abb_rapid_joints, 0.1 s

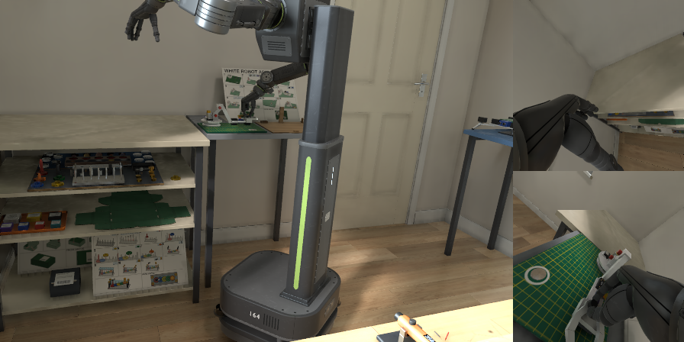R joints 1 64 -31 99 85 -36 -43, 409 -320 861, 1 1 -100, 67 74 2, 3, tips 12 27 104, 13 50 106, 6 36 57, -9 35 51, -18 34 46. L joints -61 74 81 131 80 -76 26, 380 401 1196, 0 0 -100, -100 0 0, 81, tips 13 10 103, 18 -89 104, 3 -90 105, -11 -90 102, -24 -88 86. Torso joints 845. Base. Camera -656 1469 1205, 46 -84 -29, -86 -50 6
T_ROB_R: MoveAbsJ [0.9,64.5,-30.6,98.6,85.0,-35.9,-43.3], vmax, fine, tool0;
T_ROB_R: g_MoveTo 3.4;
T_ROB_R: Set_thumb [12.2,27.1,104.5];
T_ROB_R: Set_index [13.1,49.7,105.8];
T_ROB_R: Set_middle [5.7,36.5,57.1];
T_ROB_R: Set_ring [-8.7,34.7,50.5];
T_ROB_R: Set_little [-18.2,34.1,46.0];
T_ROB_L: MoveAbsJ [-60.9,74.4,80.6,131.0,80.4,-75.8,26.4], vmax, fine, tool0;
T_ROB_L: g_MoveTo 80.6;
T_ROB_L: Set_thumb [12.6,10.4,103.3];
T_ROB_L: Set_index [17.7,-89.1,104.2];
T_ROB_L: Set_middle [3.3,-89.6,105.2];
T_ROB_L: Set_ring [-10.5,-90.1,102.1];
T_ROB_L: Set_little [-23.6,-87.9,85.7];
Set_torso [845.3];
Set_base [0.0,0.0,0.0];

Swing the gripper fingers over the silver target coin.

T_ROB_R: MoveAbsJ [-1.7,65.6,-30.7,102.4,77.7,-32.4,-33.1], vmax, fine, tool0;
T_ROB_R: g_MoveTo 0.4;
T_ROB_R: Set_thumb [12.6,32.2,103.2];
T_ROB_R: Set_index [14.1,43.0,103.9];
T_ROB_R: Set_middle [5.6,36.4,57.4];
T_ROB_R: Set_ring [-8.9,34.9,50.4];
T_ROB_R: Set_little [-17.9,34.1,46.0];
Set_base [0.1,-0.2,0.0];
